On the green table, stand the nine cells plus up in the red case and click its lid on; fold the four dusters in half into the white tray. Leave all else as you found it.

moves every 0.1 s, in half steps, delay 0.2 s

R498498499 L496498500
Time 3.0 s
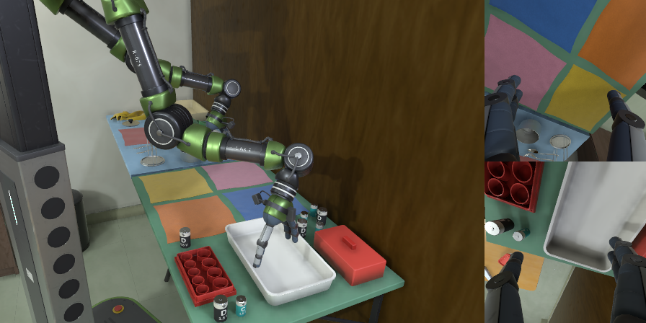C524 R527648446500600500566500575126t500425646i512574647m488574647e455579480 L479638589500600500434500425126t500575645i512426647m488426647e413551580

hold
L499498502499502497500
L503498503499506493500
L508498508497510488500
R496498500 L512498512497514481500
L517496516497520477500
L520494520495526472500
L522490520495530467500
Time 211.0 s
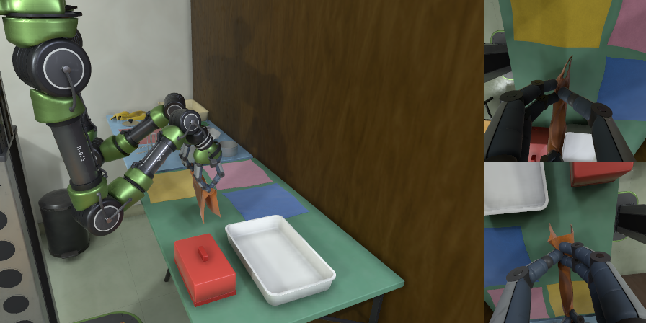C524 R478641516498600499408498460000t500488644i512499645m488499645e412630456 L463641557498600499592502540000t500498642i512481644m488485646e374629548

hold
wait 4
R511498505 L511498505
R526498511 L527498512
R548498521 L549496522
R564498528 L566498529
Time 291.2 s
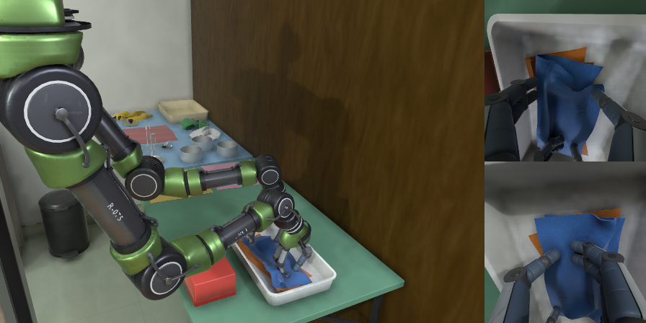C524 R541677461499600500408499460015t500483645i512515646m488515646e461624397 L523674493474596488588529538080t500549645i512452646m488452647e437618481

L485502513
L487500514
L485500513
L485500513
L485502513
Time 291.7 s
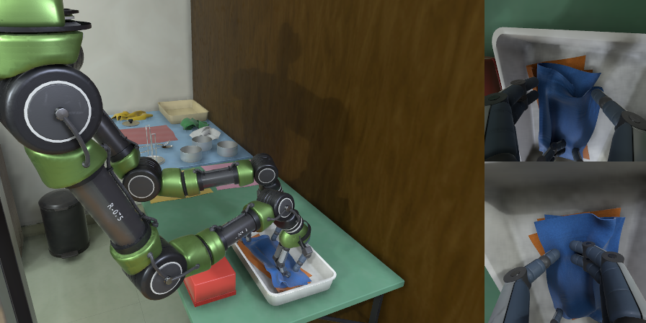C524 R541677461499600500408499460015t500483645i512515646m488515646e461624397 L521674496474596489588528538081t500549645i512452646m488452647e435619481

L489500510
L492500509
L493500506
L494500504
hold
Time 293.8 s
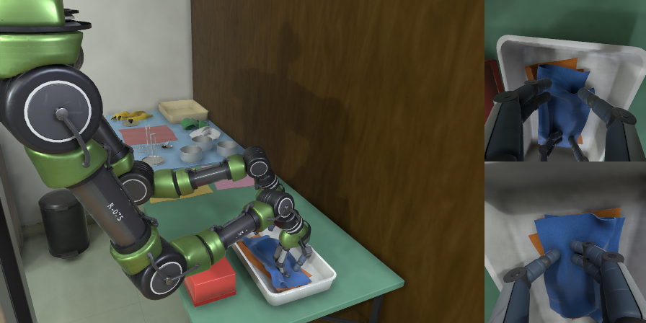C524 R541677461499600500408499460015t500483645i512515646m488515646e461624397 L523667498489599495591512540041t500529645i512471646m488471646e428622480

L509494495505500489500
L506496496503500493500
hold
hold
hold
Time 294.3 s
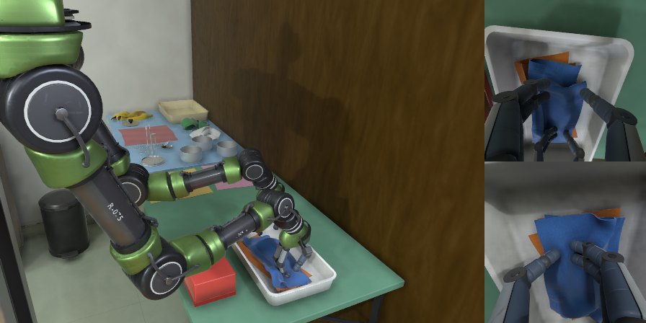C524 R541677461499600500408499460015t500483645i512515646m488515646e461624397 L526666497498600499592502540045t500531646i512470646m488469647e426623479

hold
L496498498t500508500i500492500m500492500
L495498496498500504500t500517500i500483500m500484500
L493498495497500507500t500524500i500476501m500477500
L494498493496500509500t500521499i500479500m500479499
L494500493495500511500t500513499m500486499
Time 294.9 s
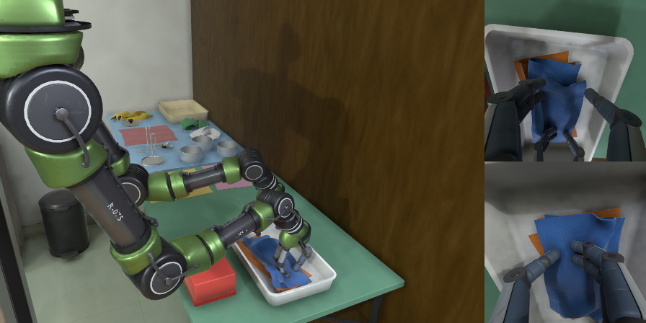C524 R541677461499600500408499460015t500483645i512515646m488515646e461624397 L526666496497600499592504540074t500546646i512455647m488456647e427623479

L492500492495500511500i500494499
L492500492494500513500
L492498492494500513500
L492498492493500512500
L492500492493500510500
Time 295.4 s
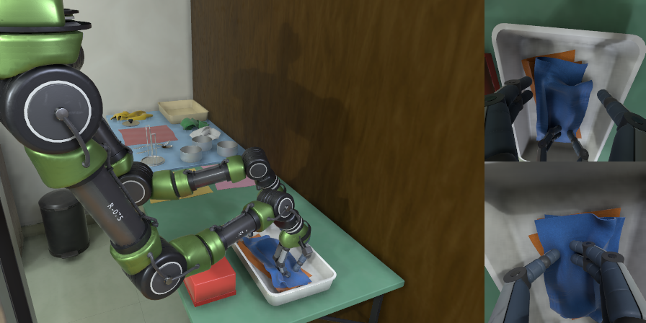C524 R541677461499600500408499460015t500483645i512515646m488515646e461624397 L524666495488599495591513540100t500559645i512442647m488442646e430621480

R499500497 L492500492495500511500
L492500492495500511500
R499502497 L494498493495500511500
L494498493496500509500
L496500494497500507500
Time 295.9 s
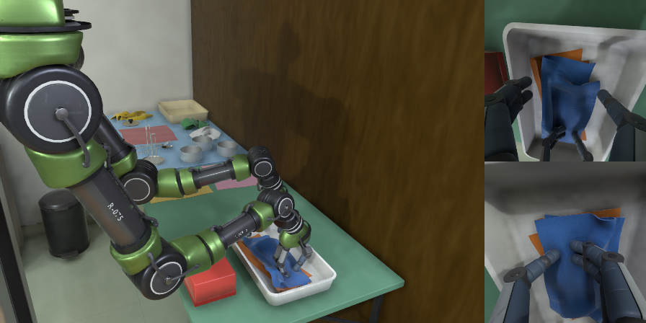C524 R541677461499600500408499460015t500483645i512515646m488515646e461624397 L523666493481598491590521539100t500559645i512442646m488442646e432620480

hold
hold
L498498499
hold
L498498499
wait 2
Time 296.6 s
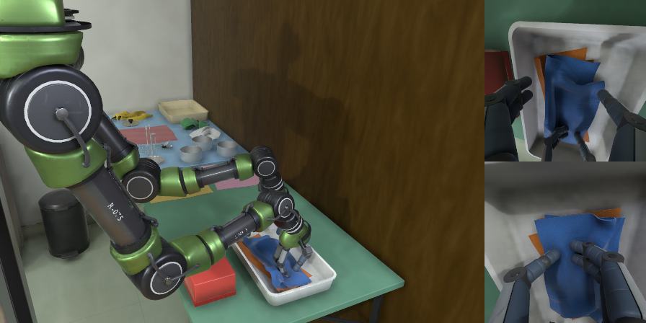C524 R541677461499600500408499460015t500483645i512515646m488515646e461624397 L522666493477597490589525539100t500559645i512442646m488442646e434619480

L498502499
L498508499
L499514497
L499520497
L499524497
L499524497
L501522498
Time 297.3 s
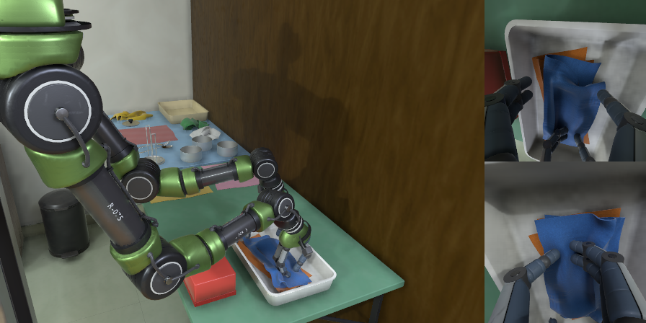C524 R541677461499600500408499460015t500483645i512515646m488515646e461624397 L523669492477597490589525539100t500559645i512442646m488442646e434619480

L500518500501500503500
L500512500
L500508500
hold
hold
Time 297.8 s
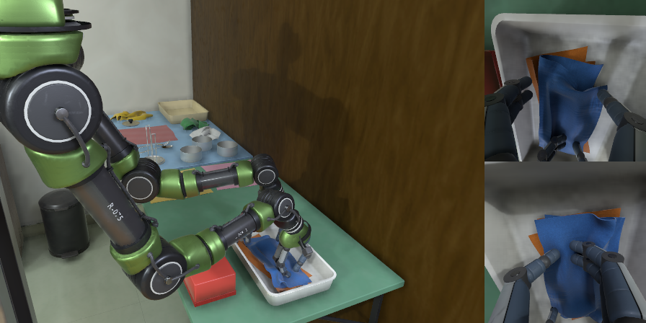C524 R541677461499600500408499460015t500483645i512515646m488515646e461624397 L523673492476597490589526539100t500559645i512442646m488442646e435619480

hold
hold
L498500499
hold
L498502499t500501500
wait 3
L500500496
L501500494
L503500488
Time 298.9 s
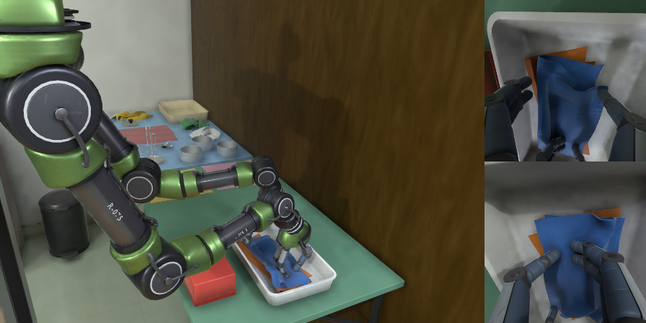C524 R541677461499600500408499460015t500483645i512515646m488515646e461624397 L523674492476597490589525539100t500559645i512442646m488442646e434619480

L505500485t500501501
L505502483
L506502481
L506502481
L504502480
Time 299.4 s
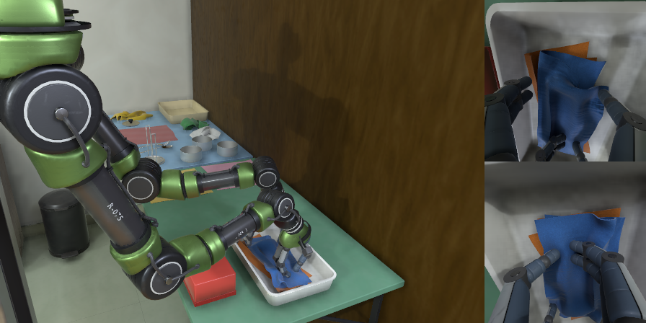C524 R541677461499600500408499460015t500483645i512515646m488515646e461624397 L524673490477597490589525539101t500560646i512442646m488442646e435619479

L504502480
L504502480t500500499
L506502481t500499499
L506500481
L506500481
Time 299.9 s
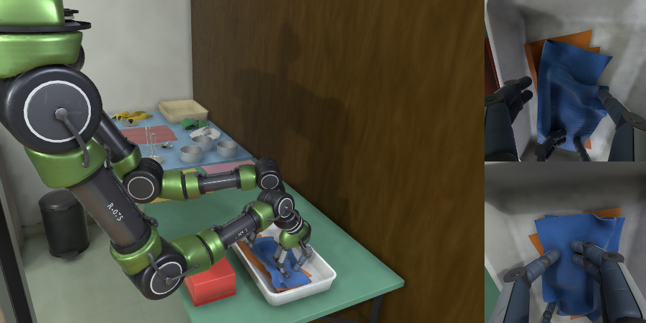C524 R541677461499600500408499460015t500483645i512515646m488515646e461624397 L525673487477597490589525539101t500560646i512442646m488442646e436618478

L506500481
L505500485
L504500486
L502500490
L501502492
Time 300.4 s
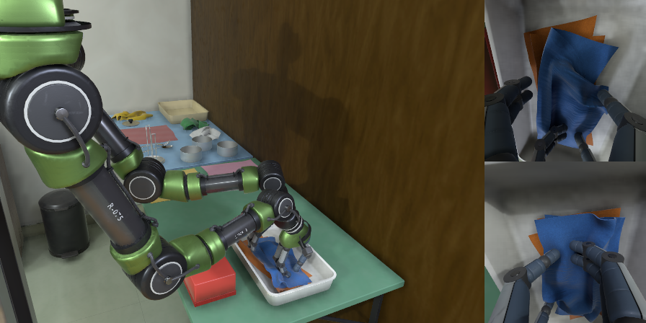C524 R541677461499600500408499460015t500483645i512515646m488515646e461624397 L527674483476597490589526539100t500559645i512442646m488442646e438617477

hold
Lt500500501
hold
hold
hold
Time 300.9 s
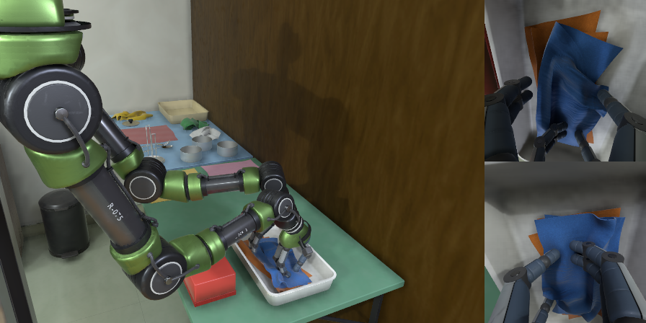C524 R541677461499600500408499460015t500483645i512515646m488515646e461624397 L527673482477597490589525539100t500559646i512442646m488442646e438617477

Lt500501500
R498498499
R498490499
R499478497
R501466494
R504462486t500497500i500504500m500504500
R506464476 Lt500501499
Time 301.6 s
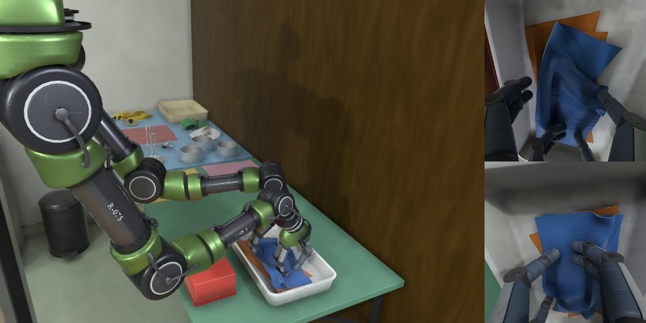C524 R541674461499600500408499460016t500482645i512515647m488515646e461624397 L528673482477597490589525539100t500559646i512442646m488442646e438617476

R509468469
R510472463
R511472461 Lt500501500
R511472459
R512474457
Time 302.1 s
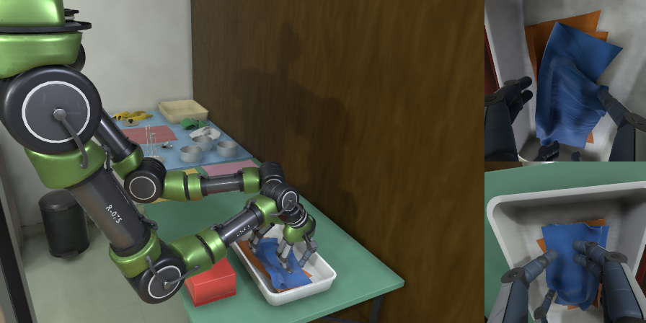C524 R543668455499600500408499460022t500480645i512519647m488519646e461624395 L528674482477597490589525539100t500559645i512442646m488442646e438617476

R511474459 Lt500501500
R511476461
R508478466
R507484475
R504488482
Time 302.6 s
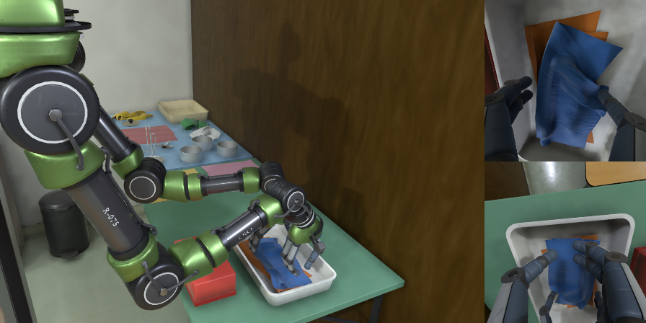C524 R545663447499600500408499460023t500479645i512519647m488519646e460625392 L528674482477597490589525539100t500559645i512442646m488442646e438617476

R503492488
R501494494
hold
hold
hold
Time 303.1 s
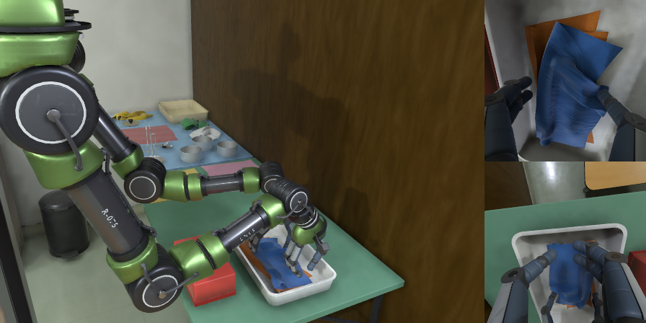C524 R546661444499600500408499460023t500479645i512519647m488519646e461625391 L528674482477597490589525539100t500559645i512442646m488442646e438617477

L499498497
L500496496
L501492492t500501501
L503488488
L504486486
L505488485t500499500
L505490483
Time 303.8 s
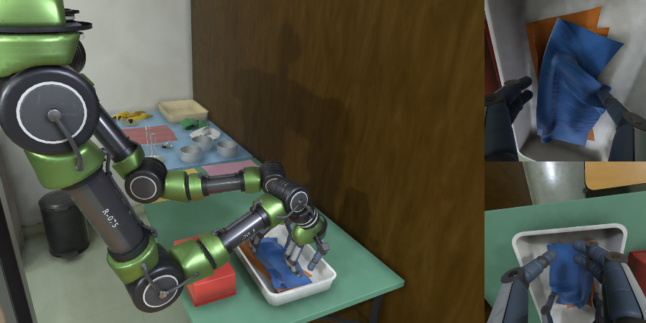C524 R546661444498600500408499460023t500479645i512519647m488519646e461625391 L528673480476597490589526539101t500561646i512442646m488442646e439617476

L505490483
L506490481
L506492481
L506494481
L505494483
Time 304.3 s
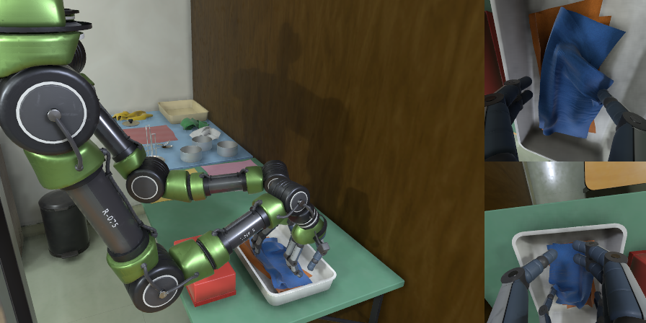C524 R546661444498600500408499460023t500479645i512519647m488519646e461625391 L530671477476597490589526539100t500560646i512442646m488442646e440616475

L505494483
L505494483
L505496483
L504496486
L502496490
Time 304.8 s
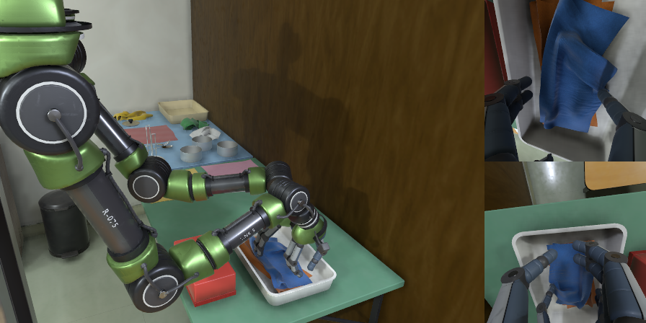C524 R546661444498600500408499460023t500479645i512519647m488519646e461625391 L531670473476597490588526539100t500560646i512442646m488442646e442614473

L501496494
hold
hold
hold
R495494498 L501490503t500497499i500505500m500505500
R490490493 L502482505t500489499i500512500m500513500
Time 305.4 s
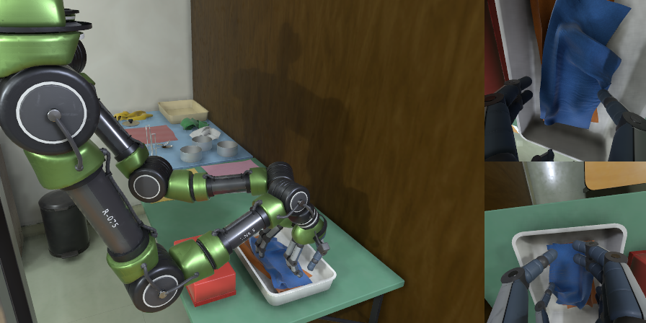C524 R546661444498600500408499460023t500479645i512519647m488519646e461625391 L532669471476597490589526539100t500560646i512442646m488442646e443614473

R483484488498500499500 L507470510501496498500t500489500i500512500
R479480484 L507468510501492498500t500488500i500512500m500513500
R475476482 L509474510502484496500t500487500i500512500m500512500
R473476482 L507484510504478495500t500488500i500512500m500512500
R473478482 L504494511506472496500t500488500i500512500m500512500
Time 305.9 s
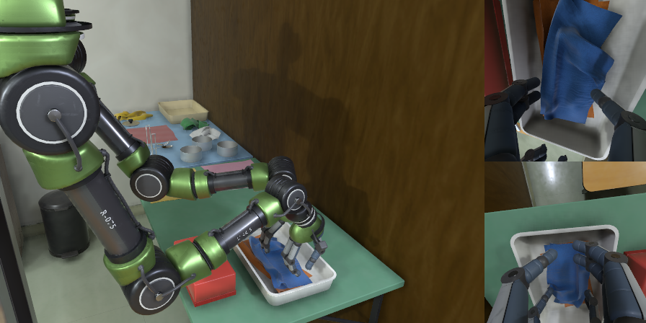C524 R544658442499600499408499460023t500479645i512519647m488519646e458626389 L534665473477597489587525542069t500544645i512458646m488458646e444613473

R475478482 L503498508506468496500t500488500i500512500m500512500
R476480485500502500500 L503500508506468496500t500488500i500512500m500511500
R478480486500506500500 L503500508506468496500t500497500i500503500m500502500
R478482486500508500500 L503500508506468496500t500490497i500508498m500508498
R478484486500510500500 L503500508506466496500t500497500i500502500m500502500
